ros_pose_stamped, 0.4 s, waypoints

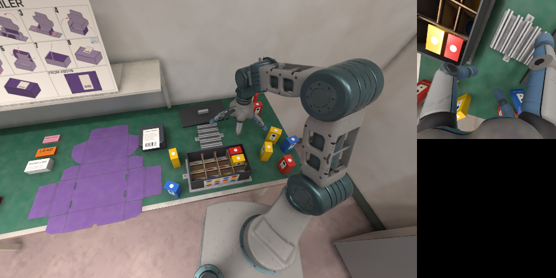R 503 92 133, -1 0 -100, 100 -5 -1, 56, tips 0 -38 157, 119 0 142, 0 37 157, -119 0 143. Base. Head 6 56. Camera 10 171 742, 56 6 -83, 11 -99 0
pose: {position: {x: 0.5027, y: 0.0925, z: 0.1333}, orientation: {x: -0.724, y: -0.690, z: 0.002, w: 0.002}}
gripper: {position: 0.0562}
thumb: {thumb_x: 0.0000, thumb_y: -0.0378, thumb_z: 0.1569}
index: {index_x: 0.1193, index_y: 0.0000, index_z: 0.1421}
middle: {middle_x: 0.0000, middle_y: 0.0373, middle_z: 0.1571}
ring: {ring_x: -0.1187, ring_y: 0.0000, ring_z: 0.1426}
base: {forward: 0.0000, left: 0.0000, turn_left: 0.000}
head: {pan: 0.113, tilt: 0.976}

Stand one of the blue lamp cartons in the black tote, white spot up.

pose: {position: {x: 0.6191, y: 0.0906, z: 0.1295}, orientation: {x: -0.878, y: -0.479, z: 0.000, w: 0.002}}
gripper: {position: 0.0567}
thumb: {thumb_x: 0.0000, thumb_y: -0.0379, thumb_z: 0.1569}
index: {index_x: 0.1244, index_y: 0.0000, index_z: 0.1382}
middle: {middle_x: 0.0000, middle_y: 0.0383, middle_z: 0.1571}
ring: {ring_x: -0.1238, ring_y: 0.0000, ring_z: 0.1386}
